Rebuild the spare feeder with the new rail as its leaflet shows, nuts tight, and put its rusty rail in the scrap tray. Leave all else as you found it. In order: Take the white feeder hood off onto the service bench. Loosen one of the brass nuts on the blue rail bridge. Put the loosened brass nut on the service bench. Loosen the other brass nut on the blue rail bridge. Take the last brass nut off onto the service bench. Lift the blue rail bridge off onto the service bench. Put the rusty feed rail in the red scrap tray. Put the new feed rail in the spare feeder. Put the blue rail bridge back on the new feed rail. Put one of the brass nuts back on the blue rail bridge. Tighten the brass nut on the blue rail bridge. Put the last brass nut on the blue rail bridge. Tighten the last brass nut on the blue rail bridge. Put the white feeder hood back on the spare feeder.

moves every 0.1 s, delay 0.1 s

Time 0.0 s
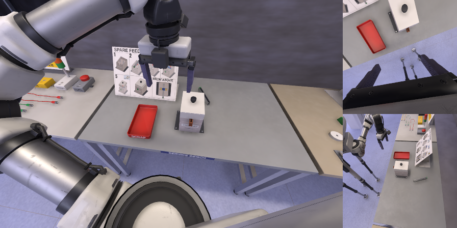C548 R497560327505600503596496472110e423535281

hold
B500498500
B498492500
B496484500
B495476500
B494470500
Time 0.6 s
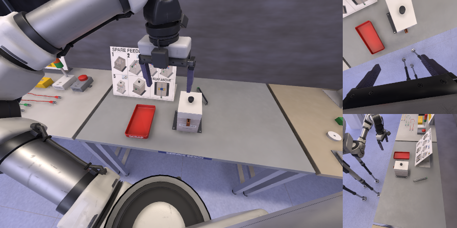C548 R497560327506600503596495472110e422535281

B492465500
B491462500
B491461500
B492462499
B492464499
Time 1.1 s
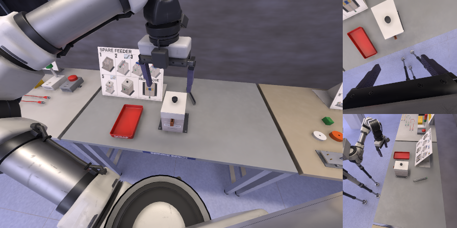C548 R497560327505600503596496472110e421535281

B493468500
B494473500
B495480500
B497488500
hold
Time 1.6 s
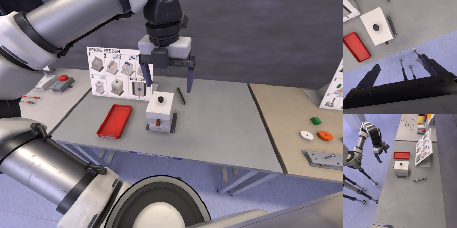C548 R497560327505600503596496472110e422535281

hold
hold
hold
hold
hold
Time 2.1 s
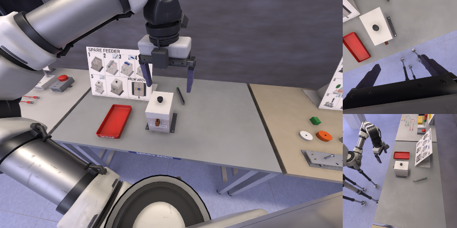C548 R497560327505600503596496472110e423535281

R499501501
R496508507502499500500
R492516515505499500500
R486523523510497499500
R482526529515495498460
R480530533519494498460
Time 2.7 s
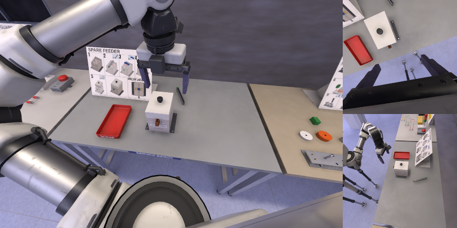C548 R494566333506599510596497473110e420539280

R481532535521494498460
R483534534521495497500
R487532530520495497460
R492527523515496498460
R496522516510498498473
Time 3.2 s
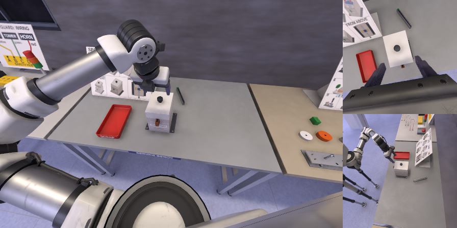C548 R485583350508589544599500483073e411555272

R499516510506499499500
R500511506
R500506503
hold
hold
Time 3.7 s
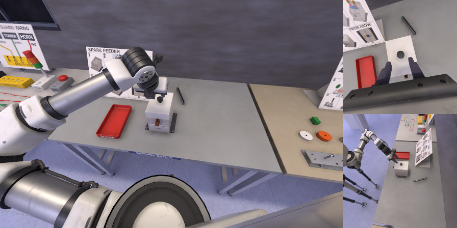C548 R484591355508584553599500485046e409561271

hold
R503510509
R505520518
R505528520
R503529516e500518512
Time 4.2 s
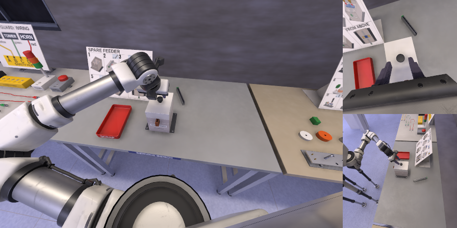C548 R485596360508585553599500485046e410562274

R502522510501500499500e500516507
R501514506501500499471
R501507503
hold
hold
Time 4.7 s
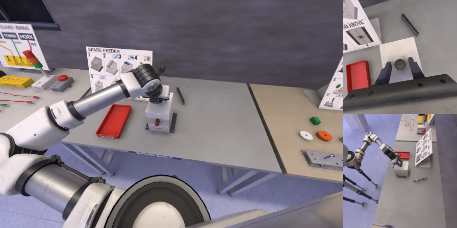C548 R486605364509584554599499485044e410568278

hold
hold
R500500500
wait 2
R500489500
R501478500
R506470499500501501500
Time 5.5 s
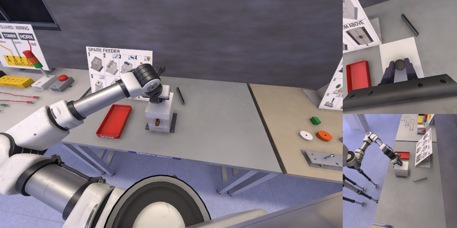C548 R486603364509584553599499485027e411567278

R514469498500502500500
R529475497500504500500
R544485496500507500500
R553496495500510500500
R555503495500512500500
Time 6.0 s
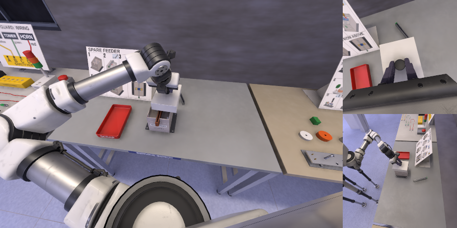C548 R498590363511584553598500479027e416558286

R554509494500513500500
R553512494500513499500
R553515494500512499500
R552517494500512500500
R551519495501512500500
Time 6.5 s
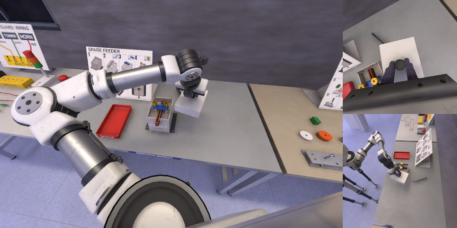C548 R526595360523584548591499458027e428557304

R550522495501512500500
R548525494500512500500e528515530
R546528494500512499500e528518527
R543532495500512499500
R540535495500512500500
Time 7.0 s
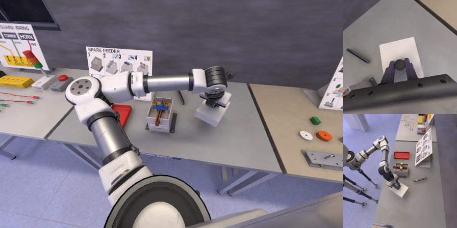C548 R553608357533584543579500439027e444562320

R534540496500511500500
R526542497500509500500
R515537498
R506528499500502499500
R501517500
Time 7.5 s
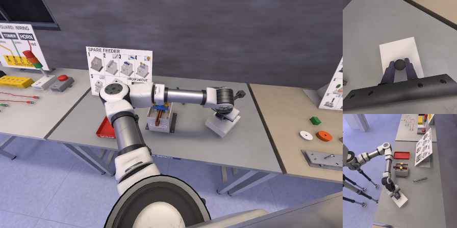C548 R569629355540584536568500426027e456573329

R499508501500500500519
hold
hold
R500500500
hold
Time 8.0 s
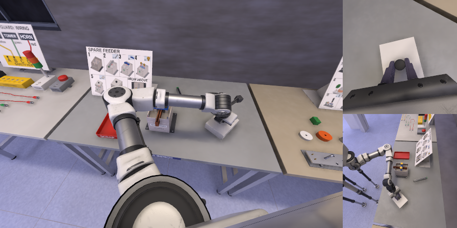C548 R569634355540584536567500426031e456576329

hold
hold
hold
R500486500
R499473500500501500500
R491464500502505503500
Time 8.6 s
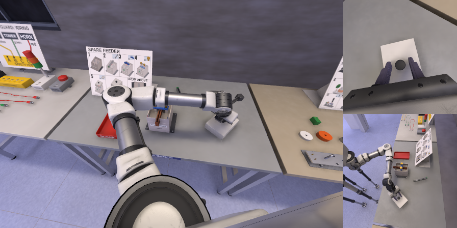C548 R569630355540584536567500426046e456575329

R481463501503511507500
R469465503506522513500
R459470504509533519494
R453475504510541522500
R450478505509544522500
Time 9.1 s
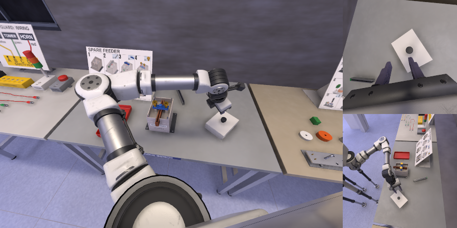C548 R554612356534589531532520407045e447560322

R448481506507546521500e476494479
R447484505506547521500e477500481
R446486505505547519500
R446488505504548518500
R445490506502548517500
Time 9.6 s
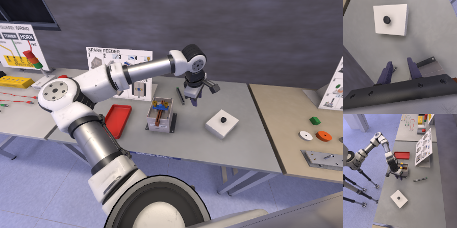C548 R526603359521596519444528422040e434557311

R444491506501548516500
R444493505500549514500
R444495505499549513500
R445499506497547512500
R447502506496542510500
